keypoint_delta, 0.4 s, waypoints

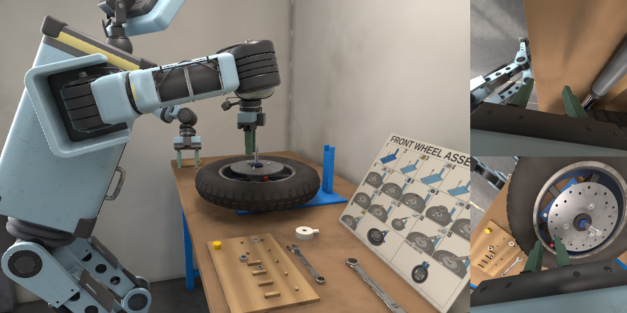R 43 238 1024, 0 100 1, 31 -1 95, 24. L -200 379 1348, 2 91 -40, 100 1 7, 57. Base. Camera 449, 0 25 97, 100 2 0

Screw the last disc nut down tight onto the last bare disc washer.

R500540409524500499478500501 L500500500 B500500500
